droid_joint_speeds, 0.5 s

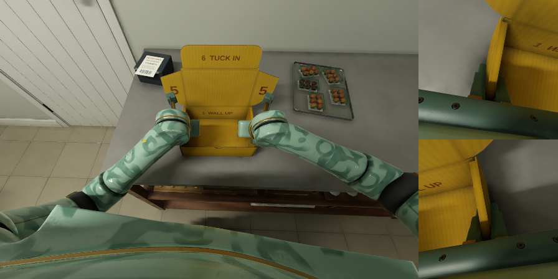R joints 51 29 -71 111 48 -99 95, 501 -84 26, 55 7 -83, 14 -99 1, 9. L joints 21 16 -38 118 34 -115 85, 471 139 25, 54 8 -84, 14 -99 0, 9. Torso joints 277. Base. Head 8 61. Camera 157 9 534, 48 7 -87, 14 -99 0

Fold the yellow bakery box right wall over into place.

[0.15, -0.17, 0.05, -0.42, 0.04, 0.21, -0.25, 0.78, 0.25, -0.02, 0.05, -0.34, 0.07, 0.20, -0.16, 0.78, 0.001, 0.000, 0.000, 0.000, 0.00, 0.00]
